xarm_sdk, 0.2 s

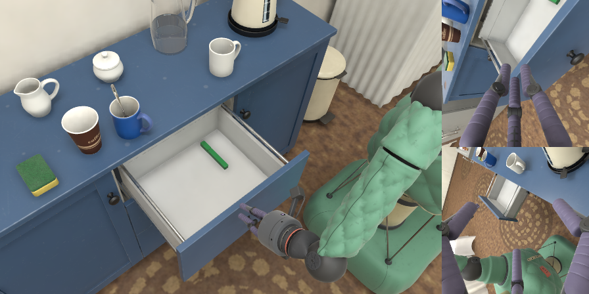R 461 -41 578, 25 81 -53, 85 -45 -28, 102. L 178 707 255, 85 -2 -53, -27 -87 -41, 16. Camera -70 1036 1075, 43 -40 -81, -65 -76 4
right.set_servo_cartesian([460.8, -40.6, 578.0, -152.1, -53.0, 39.1])
right.set_gripper_position(849)
left.set_servo_cartesian([178.3, 707.3, 254.7, -142.1, -48.1, -47.5])
left.set_gripper_position(137)

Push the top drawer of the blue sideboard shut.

right.set_servo_cartesian([460.9, -40.3, 577.9, -152.1, -53.1, 39.1])
left.set_servo_cartesian([162.4, 695.9, 192.3, -149.6, -42.1, -41.7])
